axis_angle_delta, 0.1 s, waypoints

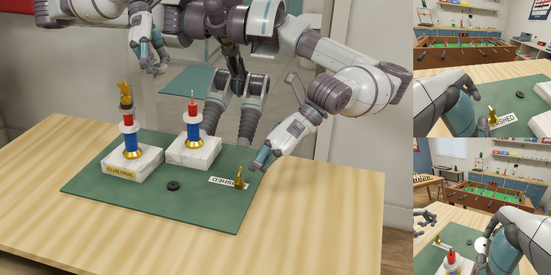R 705 41 1111, 2 41 -91, 100 5 5, 23, tips 24 28 133, 25 87 136, 9 55 79. L 796 348 935, -3 -57 -82, -100 5 0, 24, tips 24 -27 133, 25 -89 135, 9 -54 93. Camera 1710 580 1558, -80 -32 -51, -36 93 -1

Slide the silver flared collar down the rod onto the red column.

right position: -0.7 9.1 -2.8; rotation: 0.10 -0.24 -0.96 1.8; gripper: 0.8; thumb: 0.0 0.4 -0.2; index: 0.1 -0.8 -0.3; middle: 0.0 0.0 0.0
left position: 0.5 1.2 -0.5; rotation: -0.06 0.11 0.99 2.4; gripper: 2.4; thumb: 0.0 0.0 0.0; index: 0.0 0.0 0.0; middle: 0.0 0.1 0.0
